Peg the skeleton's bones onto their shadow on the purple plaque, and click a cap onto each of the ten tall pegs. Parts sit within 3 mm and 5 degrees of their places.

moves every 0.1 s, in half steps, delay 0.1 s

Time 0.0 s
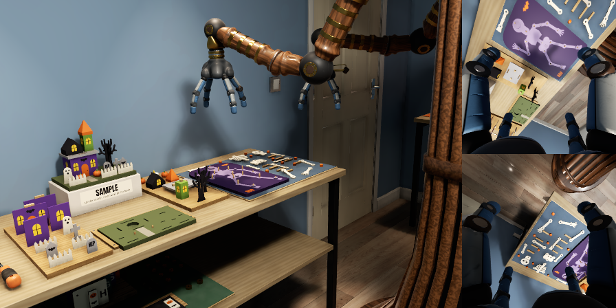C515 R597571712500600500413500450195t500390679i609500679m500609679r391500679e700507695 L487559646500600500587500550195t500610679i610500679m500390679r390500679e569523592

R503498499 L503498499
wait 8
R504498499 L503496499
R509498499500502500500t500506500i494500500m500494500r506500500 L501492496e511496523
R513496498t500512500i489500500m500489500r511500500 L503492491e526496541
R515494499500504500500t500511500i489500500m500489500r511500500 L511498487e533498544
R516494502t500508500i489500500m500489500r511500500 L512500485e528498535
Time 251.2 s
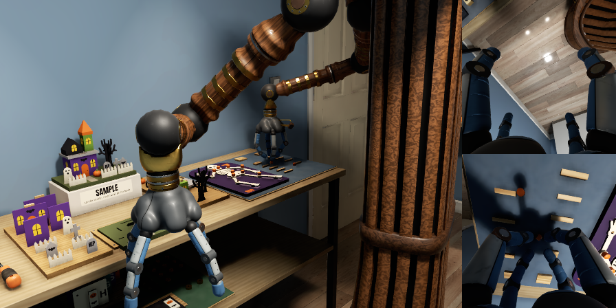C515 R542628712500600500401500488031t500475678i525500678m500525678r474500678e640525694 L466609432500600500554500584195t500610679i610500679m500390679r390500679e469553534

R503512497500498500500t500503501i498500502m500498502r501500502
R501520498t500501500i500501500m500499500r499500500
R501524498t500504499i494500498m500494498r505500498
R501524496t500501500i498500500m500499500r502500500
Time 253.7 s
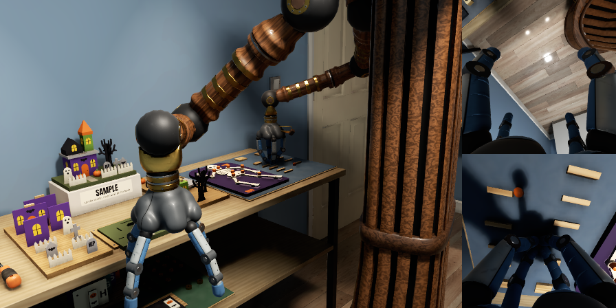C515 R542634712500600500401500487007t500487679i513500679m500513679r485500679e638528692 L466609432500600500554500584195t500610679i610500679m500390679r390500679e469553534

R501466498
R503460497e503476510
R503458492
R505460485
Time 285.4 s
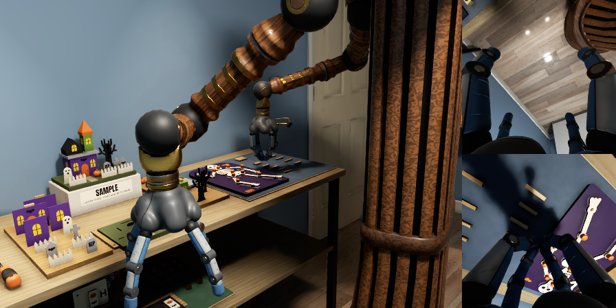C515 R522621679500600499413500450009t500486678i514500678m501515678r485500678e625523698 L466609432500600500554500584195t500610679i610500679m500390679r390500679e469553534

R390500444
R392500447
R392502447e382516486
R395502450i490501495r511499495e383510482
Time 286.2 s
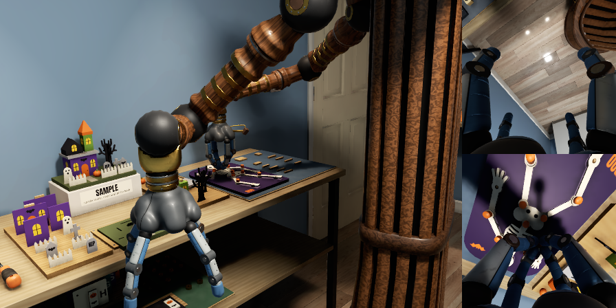C515 R482623661501600499413500450009t500486678i514500678m501515678r485500679e580530691 L465609432500600500554500584195t500610679i610500679m500390679r390500679e469553533

R466504484
R477506488
R486506493
R494504498
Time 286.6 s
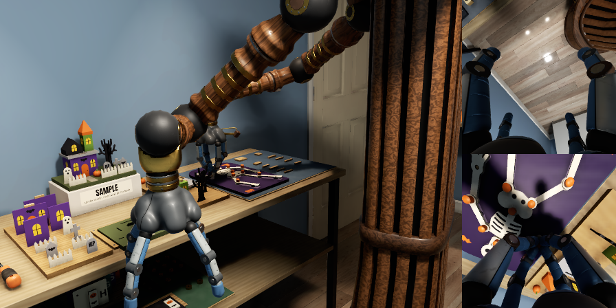C515 R476624658500600499413500450009t500486678i515500678m501515678r485500679e573531688 L466609432500600500554500584195t500610679i610500679m500390679r390500679e469553533

R500500500
hold
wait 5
R502500501t500506497r511499493
hold
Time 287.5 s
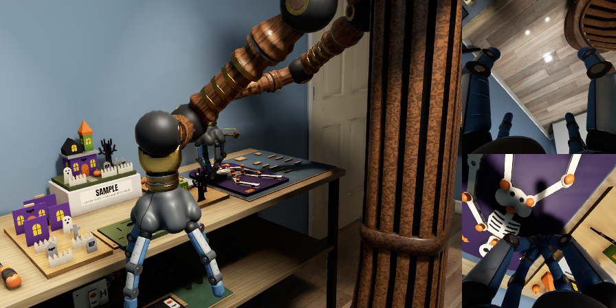C515 R475625658500600500413499450009t500486678i515500678m501515678r485500679e573532688 L466609432500600500554500584195t500610679i610500679m500390679r390500679e469553533

hold
hold
hold
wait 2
R504506501
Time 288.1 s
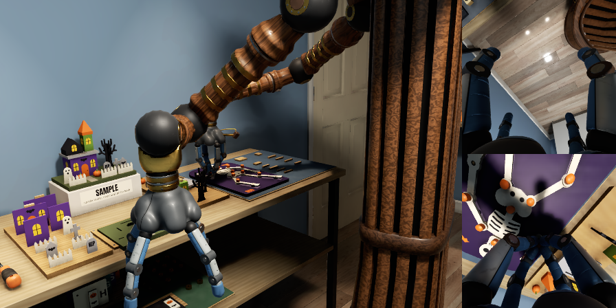C515 R475625658500600500413499450010t500485678i515500678m501515678r486499678e573532688 L466609432500600500554500584195t500610679i610500679m500390679r390500679e469553533

R503514503t500505497i492501496m500492496r508499496
R502516501502500501500t500502499i497500499m500497499r503500499e489500494
R500512500t500499500i501500500m500501500r499500500
Rt500499500i501500500
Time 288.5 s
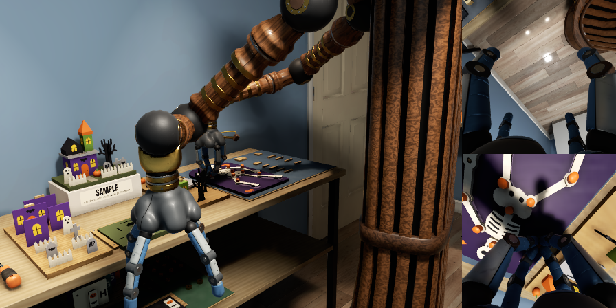C515 R475628658499600500413500450012t500485678i516499679m501516679r485499679e573532688 L466609432500600500554500584195t500610679i610500679m500390679r390500679e469553533

Rt500498499i502500499m500502499r498500499
Rt500498500i502500500m500502500r498500500
Rt500496500i504500500m500504500r496500500
Rt500497500i503500500m500503500r497500500
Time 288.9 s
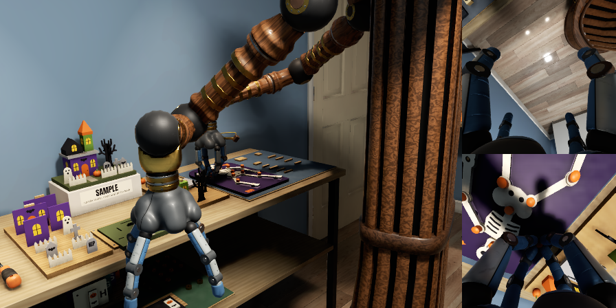C515 R475628658499600500413500450017t500482678i518499679m501518679r482499678e573532687 L466609432500600500554500584195t500610679i610500679m500390679r390500679e469553533

Rt500498500
Rm499502500r498500500
R503498499t500501501i498501501m499498501r501501501
R503492499t500504501i496501501m499496501r503501501
R503488497i495500500m500495500
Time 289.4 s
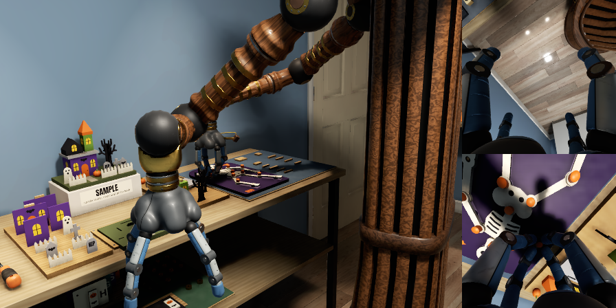C515 R475628658499600500413500450018t500481679i519500679m500519679r481500679e573532688 L466609432500600500554500584195t500610679i610500679m500390679r390500679e469553533

R503490499t500505500i494500499m500494499r505500500
R503494499t500506500i494500500m500494500r505500500
R503498499t500506500i495500500m500495500r505500500
R503502499t500506500i494500500m500494500r506500500
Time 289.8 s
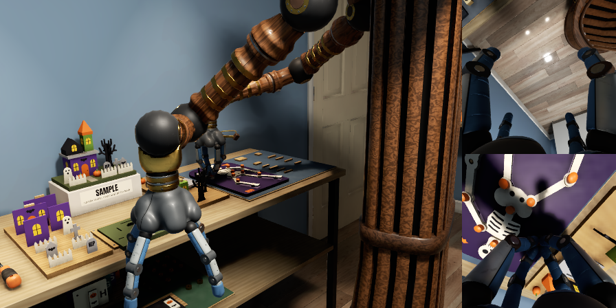C515 R475627658499600500413500450006t500488680i513500680m500513680r486500679e573532688 L466609432500600500554500584195t500610679i610500679m500390679r390500679e469553533

R503510499i493500499m500493499r506500499
R503516499t500503499i497500499m500497499r503500499
R503522499t500506496i493500495m500493495r507500495
R502528501t500508495i490500493m500490493r510500494
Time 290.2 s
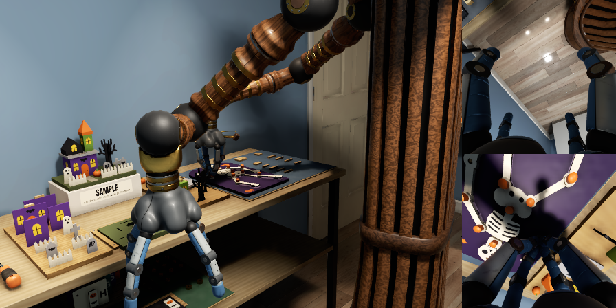C515 R475627658499600501413499450003t500489680i512500680m500512680r487500680e573532688 L466609431500600500554500584195t500610679i610500679m500390679r390500679e469553534

R502528501i490500494m500490494
Rr509500495
hold
hold
R503512499t500503499i495500498m500495498r505500498
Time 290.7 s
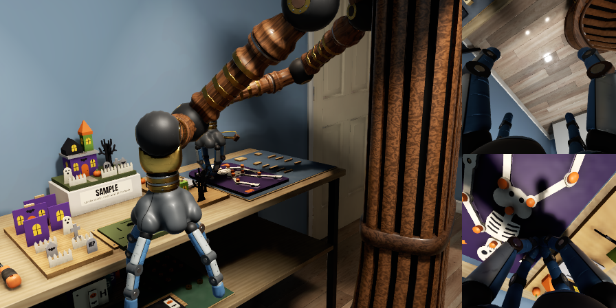C515 R475627658499600500413500450003t500489679i512500679m500512679r488500679e573532687 L466609431500600500554500584195t500610679i610500679m500390679r390500679e469553534

R503498499t500499500i499500500m500499500r500500501
R502484501i501500500m500501500r499500500
R503466499t500499499i502500499m500502499r499500499
R505438498500500500500t500495499i505500499m500505499r495500499e498468516
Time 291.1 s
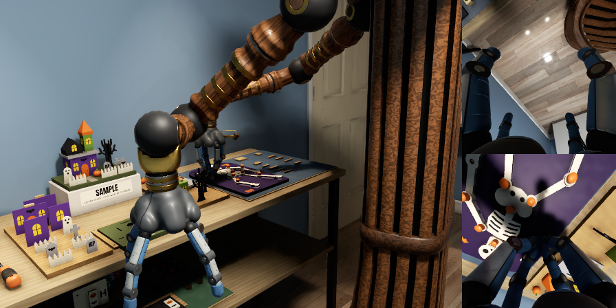C515 R475622658499600500413500450007t500487679i514500679m500514679r486500679e573531688 L465609432500600500554500584195t500610679i610500679m500390679r390500679e469553534

R510414497t500489500i509500499m500510499r490500499e499458521
R515396499t500486500i514500500m500514500r486500500e505454523
R522386499t500484500i517500500m500517500r483500500e512448526
R537386498t500484500i518500501m500518501r482500501e524450528
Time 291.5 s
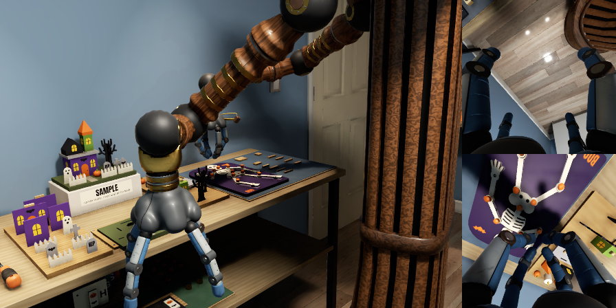C515 R478603658499600501413500450034t500473679i526500679m500526678r473500678e576521694 L466609432500600500554500584195t500610679i610500679m500390679r390500679e469553533

R558398497t500483499i519500500m500519500r481500500e539456529
R589438493t500483500i519500500m500519500r481500500e565480525
R611476492t500482500i519500500m500519500r481500500e588498521
R611496492t500482500i519500500m500518500r481500500e590504515
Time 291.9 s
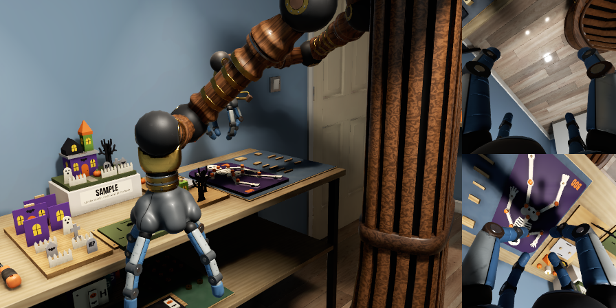C515 R495588657499600501413499450079t500451679i549500679m500549679r451500679e591515700 L466609432500600500554500584195t500610679i610500679m500390679r390500679e469553533

R599500495t500483500i518500500m500518500r482500500e580504509
R580502494t500486500i515500500m500515500r485500500e564504506
R561502494r491500500e548502502
R544500494
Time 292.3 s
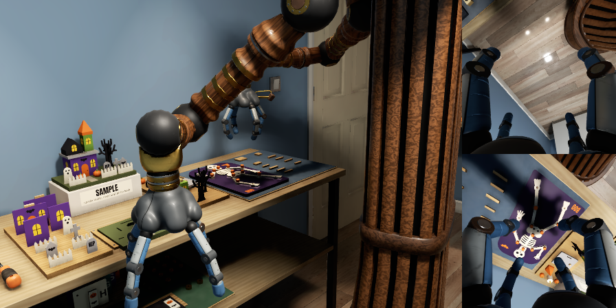C515 R513588655499600501413499450117t500432679i568500679m500568679r432500679e607516701 L466609432500600500554500584195t500610679i610500679m500390679r390500679e469553533

R533500497
R522500497
R513500498
hold
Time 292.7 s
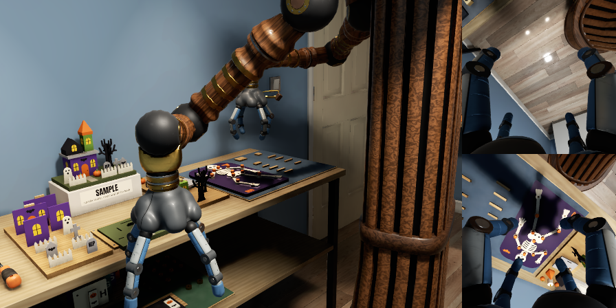C515 R518589655499600500413500450119t500431679i569500679m500569679r431500679e612516701 L466609432500600500554500584195t500610679i610500679m500390679r390500679e469553534

hold
R501498498
hold
hold
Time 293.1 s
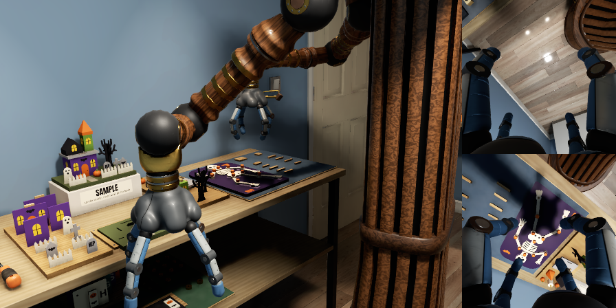C515 R518589655500600500413500450119t500431679i569500679m500569679r431500679e612516701 L466609432500600500554500584195t500610679i610500679m500390679r390500679e469553534

hold
hold
hold
hold
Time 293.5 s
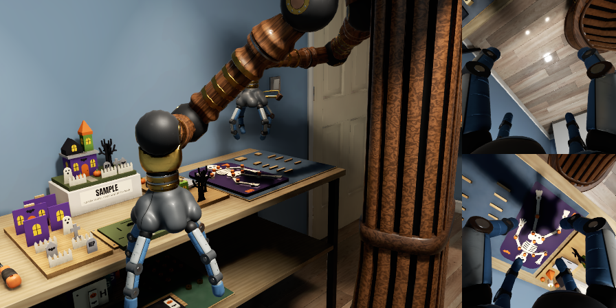C515 R518589655500600500413500450119t500431679i569500679m500569679r431500679e612516701 L466609432500600500554500584195t500610679i610500679m500390679r390500679e469553534

hold
hold
hold
hold
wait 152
done
